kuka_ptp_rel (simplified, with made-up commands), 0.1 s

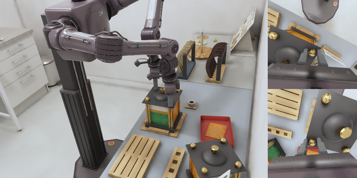R joints 91 18 -108 83 -72 3 135, 505 -62 189, 0 0 -100, -34 94 0, 29. L joints 113 12 -134 113 -46 7 -155, 388 61 189, 0 0 -100, -34 94 0, 29. Torso joints 823. Base. Camera 805 -986 882, -40 75 -53, 91 40 -11

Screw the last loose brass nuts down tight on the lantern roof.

R: PTP_REL {A1 1.19, A2 -0.55, A3 -1.70, A4 0.45, A5 1.03, A6 0.75, A7 -11.47}
L: PTP_REL {A1 -1.51, A2 1.45, A3 1.85, A4 -0.17, A5 -2.31, A6 -0.75, A7 11.42}
